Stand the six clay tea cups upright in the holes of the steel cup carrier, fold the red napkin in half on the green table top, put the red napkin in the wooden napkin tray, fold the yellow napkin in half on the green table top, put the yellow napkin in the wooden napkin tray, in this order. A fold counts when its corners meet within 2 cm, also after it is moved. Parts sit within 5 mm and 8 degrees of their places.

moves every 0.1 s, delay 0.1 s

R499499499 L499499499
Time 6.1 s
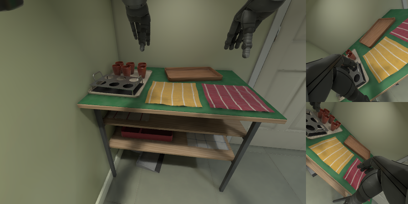C531 R549511335500600500510500600081t513490603i518589604m503590605r489590602l476588586e584489249 L491513361500600500490500401080t513510603i518411604m503410605r489410602l476412586e445492280 E505532

hold
R499496499e500497501 L500496499e501497501
R500492499e500493501 L500492499e501493501
R500487499e500488501 L500487499e501488501
R500483499e500484501 L499483498e500484501
R499478499e500479501 L499479498e500480501
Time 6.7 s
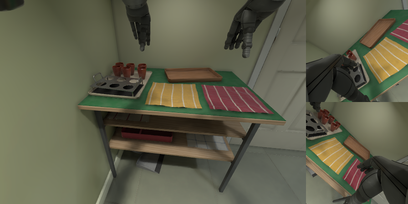C531 R550511335500600500510500600081t513490603i518589604m503590605r489590602l476588586e584490249 L492513361500600500490500401080t513510603i518411604m503410605r489410602l476412586e445492280 E505532

R499474499e499475501 L499474499e500476501
R499470499e499472502 L499470499e502474502
R500466499e498471502 L500466499e503473502
R500465499e498471502 L500466499e503473502
R499466499e499471502 L500466499e503473502
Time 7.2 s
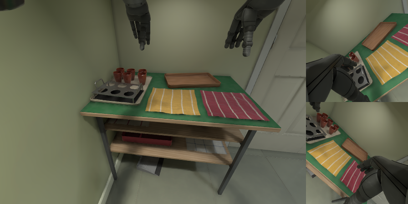C531 R550510335500600500510500599081t513490603i518589604m503590605r489590602l476588586e583489249 L492511361500600500490500401080t513510603i518411604m503410605r489410602l476412586e446492280 E505532

R499469498e499471502 L499469499e501472501
R499471498e500472501 L499471499e500472501
R500472499e500472501 L499471499e500472501
R500471499e500472501 L499471498e501472501
R499470499e499472502 L499470498e501473501
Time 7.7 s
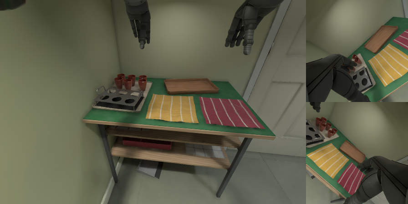C531 R550510335500600500510500600081t513490603i518589604m503590605r489590602l476588586e583490249 L492511361500600500490500401080t513510603i518411604m503410605r489410602l476412586e446493280 E505532

R499471499e499472502 L499471499e501473501
R499472499e500472501 L500472499e501473502
R499471499e500472501 L500471499e501473502
R500472499e500472501 L500472499e500472501
R500470498e500472501 L499470499e501472501
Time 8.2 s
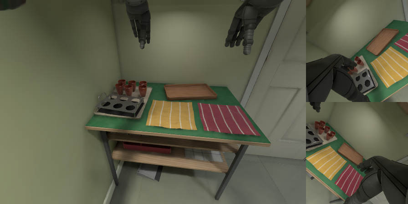C531 R549510335500600500510500600081t513490603i518589604m503590605r489590602l476588586e583489249 L492511361500600500490500401080t513510603i518411604m503410605r489410602l476412586e446492280 E505532

R499471498e500472501 L499471499e501472501
R499471498e500472501 L499471498e500472501
R499470499e499472502 L499470498e501472501
R499471499e499472502 L499471498e501473501
R499471499e499472502 L499471499e501473502
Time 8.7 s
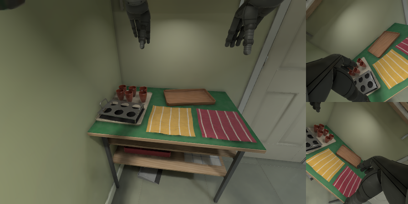C531 R549509335500600500510500600081t513490603i518589604m503590605r489590602l476588586e583489249 L491511361500600500490500401080t513510603i518411604m503410605r489410602l476412586e446492280 E505532

R500471499e499472501 L499471499e501473502
R500471499e500472501 L499471499e501473502
R499472499e500472501 L499472499e500473501
R499471498e500472502 L500471498e501473501
R499471498e499472502 L500471498e501473502
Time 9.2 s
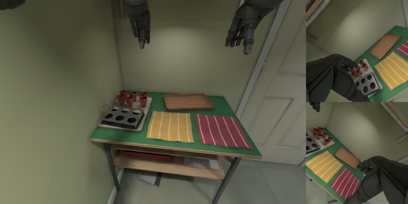C531 R549510335500600500510500600081t513490603i518589604m503590605r489590602l476588586e583489249 L491511361500600500490500401080t513510603i518411604m503410605r489410602l476412586e446492280 E505532

R499472499e500472501 L500472498e501473501
R500472499e500472501 L499472499e501473501
R499471499e499472502 L499471499e501473502
R499471499e500472502 L499471499e501473502
R499470498e499472502 L499471498e501473502
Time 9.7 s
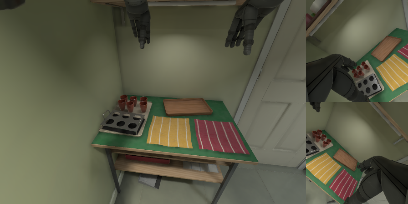C531 R549510335500600500510500600081t513490603i518589604m503590605r489590602l476588586e583489249 L492511361500600500490500401080t513510603i518411604m503410605r489410602l476412586e446492280 E505532

R499471498e499472502 L499471498e501473501
R500471498e500472501 L499471498e501473501
R499472499e500472502 L499472499e501473501
R499471499e500472502 L499471499e501473502
R499471499e499472502 L499471499e501473502
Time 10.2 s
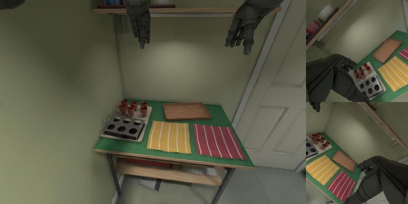C531 R549510335500600500510500600081t513490603i518589604m503590605r489590602l476588586e583489249 L491511361500600500490500401080t513510603i518411604m503410605r489410602l476412586e446492280 E505532

R499473499e500472501 L499473498e500473501
R500476498e501473501 L499476498e499472501
R499481498e502476501 L499481498e498476501
R499485498e501482501 L499485498e499482501
R499490499e500489501 L499490499e500490502
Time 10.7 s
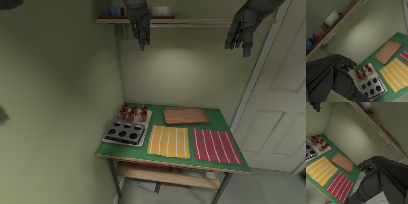C531 R549511335500600500510500600081t513490603i518589604m503590605r489590602l476588586e584489249 L491513361500600500490500401080t513510603i518411604m503410605r489410602l476412586e445492280 E505532

hold
hold
hold
hold
E500501
E507514
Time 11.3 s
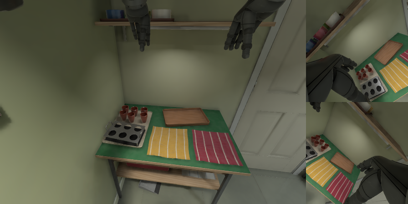C531 R549512335500600500510500600081t513490603i518589604m503590605r489590602l476588586e584489248 L491513361500600500490500401080t513510603i518411604m503410605r489410602l476412586e445492280 E505532

E519538
E530562
E534570
E527555
hold
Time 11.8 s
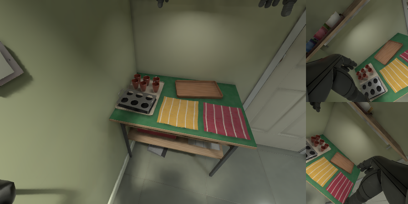C547 R563505331500600500523500597081t513490603i518589604m503590605r489590602l476588586e586483241 L509507364500600500477500403080t513510603i518411604m503410605r489410602l476412586e452486290 E513547

hold
hold
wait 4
R499500499
R499504501499499500500
R498512505498499499500e504506511
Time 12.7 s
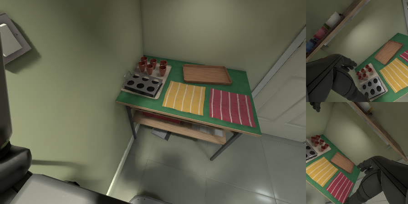C549 R566504330500600500525500597081t513490603i518589604m503590605r489590602l476588586e586482240 L512506365500600500475500403080t513510603i518411604m503410605r489410602l476412586e454485292 E514550

R497522510497498499500e507510517
R496532514496496498500e509515523
R495543518494495498500e512520529
R494552520494494498500e514526534
R493561521493493498500e517533538
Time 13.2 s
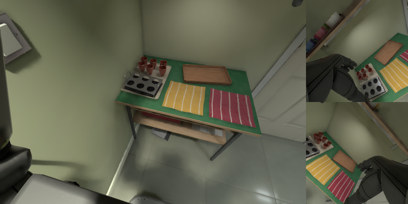C549 R565515335502600494521505598081t513490603i518589604m503590605r489590602l476588586e590488249 L512505365500600500475500403080t513510603i518411604m503410605r489410602l476412586e454485292 E514550

R491569521493492499500e519541541 L499500498
R490575520494492500500e521548542
R489581518495491501500e521556541
R488584515496492502500e522564538
R488587512497492503500e521571534
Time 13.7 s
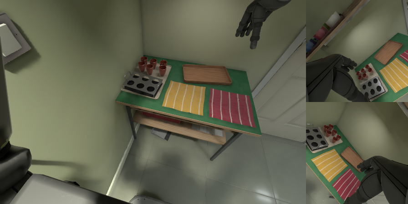C549 R561544343504599486510514599081t513490603i518589604m503590605r489590602l476588586e599507264 L512506365500600500475500403080t513510603i518411604m503410605r489410602l476412586e454484292 E514550

R489588508498494504500e520578528
R490588503499495505500e519583520
R492586499501498506500e518586510 L499499498
R496584494502500507500e516587502
R500581490503503507500e514588491
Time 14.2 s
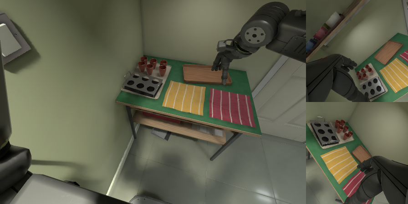C549 R557576346501599483502517599081t513490603i518589604m503590605r489590602l476588586e605532271 L512506364500600500475500403080t513510603i518411604m503410605r489410602l476412586e454484291 E514550

R505577486504505507500e511585483
R510573482504508505500e509580474
R515569478505510504500e506575467
R519565475505511502500e504568461
R523560472504512501500e503560457
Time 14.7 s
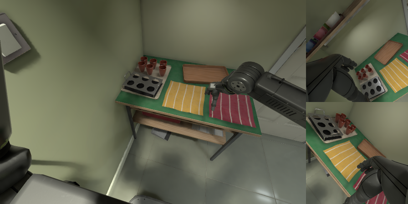C549 R560609341491599490509511599081t513490603i518589604m503590605r489590602l476588586e610570261 L512506364500600500475500403080t513510603i518411604m503410605r489410602l476412586e454484292 E514550

R527554470504513499500e501552454
R528548468503513497500e500544454
R529542467503512496500e499536455
R528536468503511495500e499529457
R527530469502510494500e499523460
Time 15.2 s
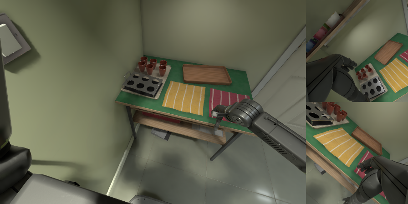C549 R570628331491599496524506597081t513490603i518589604m503590605r489590602l476588586e610585247 L512506364500600500475500403080t513510603i518411604m503410605r489410602l476412586e454484292 E514550

R524525472502509494500e498518465
R521520475501507494500e498513471
R517515479501506495500e499509476
R512510484501504496500e499506483
R508506489e499504489
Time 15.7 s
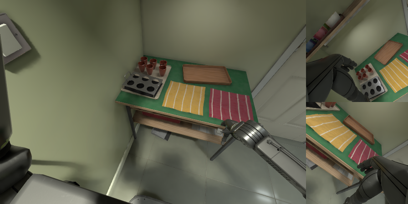C549 R580638321498600499536501593081t513490603i518589604m503590605r489590602l476588586e610592233 L512506365500600500475500403080t513510603i518411604m503410605r489410602l476412586e454485292 E514550

hold
R501501497500501499500
hold
hold
hold
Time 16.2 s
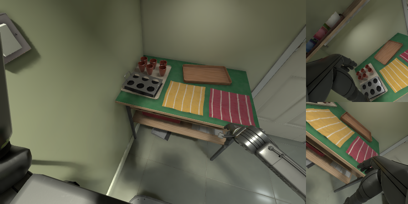C549 R582640318500600500538500592081t513490603i518589604m503590605r489590602l476588586e610593230 L512506365500600500475500403080t513510603i518411604m503410605r489410602l476412586e454485292 E514550

hold
hold
R499498499
R498498499
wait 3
R499499499
L499502499
L502509500499502501500
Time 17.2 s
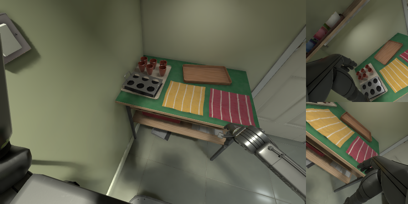C549 R582639318500600500538500592081t513490603i518589604m503590605r489590602l476588586e610593230 L512506365500600500475500403080t513510603i518411604m503410605r489410602l476412586e454485292 E514550

L507521502497505503500
L513535503496508504500e505517521
L519549504494511506500e505525529
L523562503493514506500e504533535
L527572501492517506500e505541539
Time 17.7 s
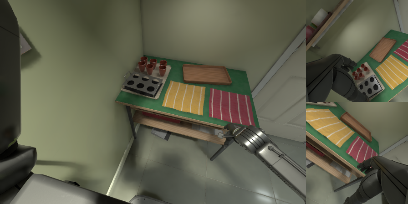C549 R582639318500600500538500592081t513490603i518589604m503590605r489590602l476588586e610593230 L517517366494600495466493406080t513510603i518411604m503410605r489410602l476412586e455489297 E514550

L529580498492519505500e504550542
L531584494492521504500e504559543
L531586491493522501500e502568542
L530585489494522498500e500577539
L526582488495521494500e496585534
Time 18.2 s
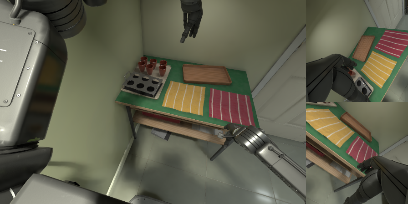C549 R582639318500600500538500592081t513490603i518589604m503590605r489590602l476588586e610593229 L529550364485598487443481420080t513510603i518411604m503410605r489410602l476412586e456508313 E514550

L521577490497518490500e494592528
L513572494498513488500e490596519
Re499501501 L504567500500508486500e487599510
L493563507501502486500e483599499
L480562514502496486500e479598489
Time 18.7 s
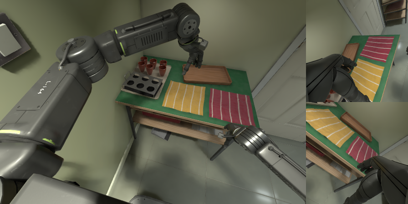C549 R582639318500600500538500592081t513490603i518589604m503590605r489590602l476588586e610593229 L537582362497599486425489435080t513510603i518411604m503410605r489410602l476412586e452551324 E514550

L466562520503491488500e478594480
L452563524504486491500e475588472
L439563525505482495500e474580465
L429563523505480498500e474572461
L421562520504479502500e474562458
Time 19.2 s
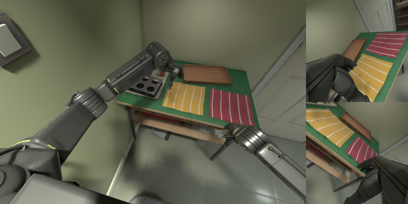C549 R582639318500600500538500592081t513490603i518589604m503590605r489590602l476588586e610593229 L522604371511599492435501424080t513510603i518411604m503410605r489410602l476412586e444580316 E514550

L418559515504479505500e475552458
L419554509503480507500e477543460
L425547504503482508500e480534463
L434539500502485508500e484526469
L446530498501488508500e488518475
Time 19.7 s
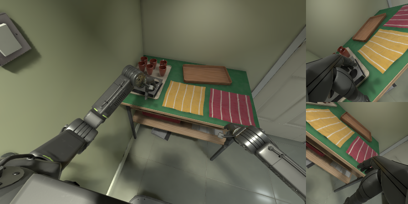C549 R582639318500600500538500592081t513490603i518589604m503590605r489590602l476588586e610593229 L491626376506600499458502409080t513510603i518411604m503410605r489410602l476412586e434601300 E514550

L461520497501491506500e492512483
L477511498e496507491
hold
hold
hold
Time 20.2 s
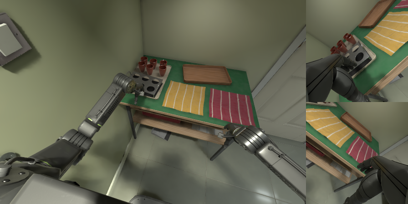C549 R582639318500600500538500592081t513490603i518589604m503590605r489590602l476588586e610593230 L478633376500600500467500406080t513510603i518411604m503410605r489410602l476412586e430606293 E514550

hold
hold
hold
L500499498
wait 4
B503499498
B510498495
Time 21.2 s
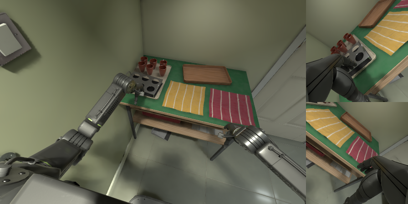C549 R582639318500600500538500592081t513490603i518589604m503590605r489590602l476588586e610593230 L479633376500600500467500406080t513510603i518411604m503410605r489410602l476412586e430606293 E514550

B517496492
B524495488
L501500501 B530493485
B536492482
B541490480
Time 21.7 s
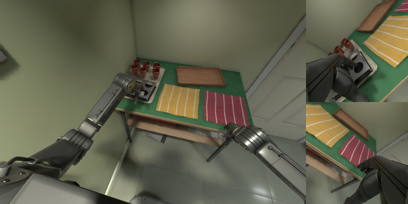C549 R582639318500600500538500592081t513490603i518589604m503590605r489590602l476588586e610593230 L479633376500600500467500406080t513510603i518411604m503410605r489410602l476412586e431606293 E514550

B546489477
B550488475
B553487473
B556486472
B558486471
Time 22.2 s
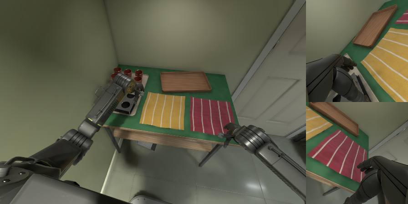C549 R582639318500600500538500592081t513490603i518589604m503590605r489590602l476588586e609593228 L479633376500600500467500406080t513510603i518411604m503410605r489410602l476412586e428606289 E514550

B559486470
B559486470
B559486471
B557486471
B555486472
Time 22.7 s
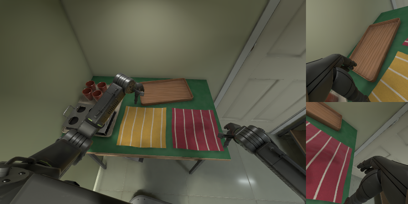C549 R582639318500600500538500592081t513490603i518589604m503590605r489590602l476588586e610593229 L479633376500600500467500406080t513510603i518411604m503410605r489410602l476412586e430606292 E514550

B552487474
B548489476
B543490478
B538491481
B533492484
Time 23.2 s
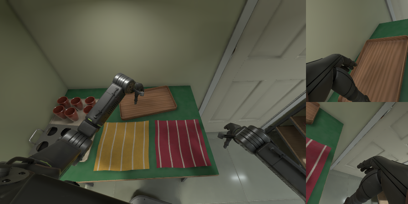C549 R582639317500600500538500592081t513490603i518589604m503590605r489590602l476588586e609593228 L478633375500600500467500406080t513510603i518411604m503410605r489410602l476412586e428606289 E514550

B527494487
B520496490
B513497493
B507498496
hold
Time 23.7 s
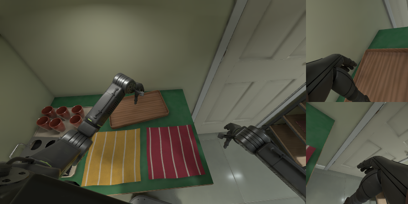C549 R582639317500600500538500592081t513490603i518589604m503590605r489590602l476588586e610593228 L478633375500600500467500406080t513510603i518411604m503410605r489410602l476412586e430606292 E514550

hold
hold
hold
hold
hold
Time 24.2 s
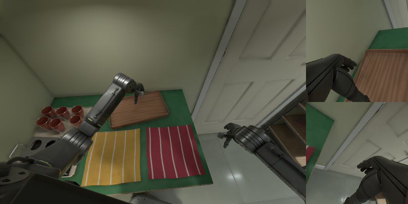C549 R582639318500600500538500592081t513490603i518589604m503590605r489590602l476588586e610593230 L479633376500600500467500406080t513510603i518411604m503410605r489410602l476412586e430606293 E514550

hold
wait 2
Lr500503501
Li501500500m501500500r500520500l501510505
Li502500500r501549484l504536503
Lm502500500r502551462l506553484
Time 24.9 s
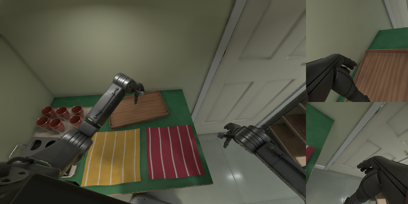C549 R582639318500600500538500592081t513490603i518589604m503590605r489590602l476588586e610593229 L478633376500600500467500406080t513510603i519411604m504410605r490434601l478425591e430606293 E514550

Lr502534457l505543462
Lr501510472l502519463
Ll500502478
Lr500500498l500500495
Lr500499496l500500497
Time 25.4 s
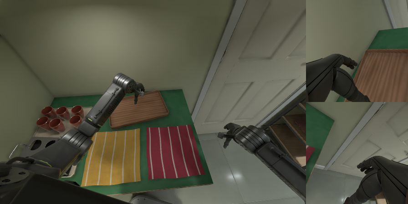C549 R582639318500600500538500592081t513490603i518589604m503590605r489590602l476588586e610593230 L478633376500600500467500406080t513511603i520411604m505410605r491467560l482468552e430606293 E514550

Rr500497501 Lr500500498
Ri501500500m501500500r500480500l501490505 Lr500500498
Ri502500500r501451484l504464503 Lr500500498
Rm502500500r502449462l506447484
Rr502467457l505457462
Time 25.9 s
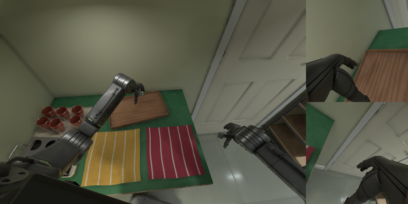C549 R582639318500600500538500592081t513490603i519589604m504590605r490543588l480552589e610593230 L479633376500600500467500406080t513511603i520411604m505410605r491466556l482468550e430606293 E514550

Rr501490469l502481463
Rl500498478
Rl500501493
Rr500500498 L498499499t500496501i500507501m500504500
Rl501500499 L493500497t500495501i500508501m500505500
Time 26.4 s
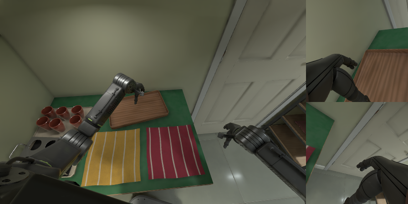C549 R582639318500600500538500592081t513489603i520589604m505590605r491533557l482533551e610593230 L478633376500600500467500406080t513511603i520411604m505411605r491466555l482468550e430606293 E514550

L484500494500501500500t500496501m500505500
L472500489500502500500t500494500i500503500m500505500
L460501485500503500500t500497500i500501500m500501500
L449502481500504500500t500487502i500506501m500506501r500500499l501500499
L441502478500504500500t500499500i501500500m500503500r501500500l501500500
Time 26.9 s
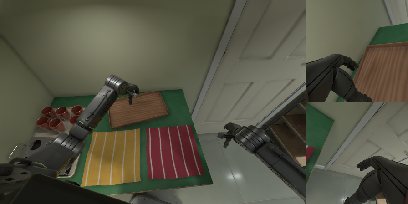C549 R582639318500600500538500592081t513489603i520589604m505590605r491533556l482533550e610593229 L467633372500600500464500407069t513501605i520421606m505418605r491466555l482468550e421606287 E514550

L436502477500504500500t500488501i500505501m500506500r500500499l500500499
L434502476500504500500t500504499i500497499m500499499
L434502476500504500500m500499500r500500501l500500501
L434502476500505500500r500500501
L434502476500505500500i500499500
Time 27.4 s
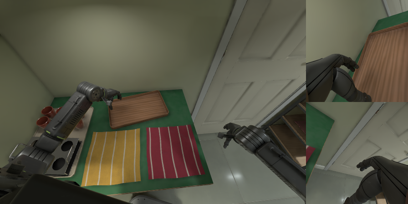C549 R582639318500600500538500592081t513489603i520589604m505590605r491533556l482533550e610593230 L444634364501600501459501409067t513500605i520420605m505420605r492466555l482468550e405603277 E514550

L434502476499505501500
L434501476499504501500
L434501476500504501500e473480469
L434502476500504500500
L436502476500504500500
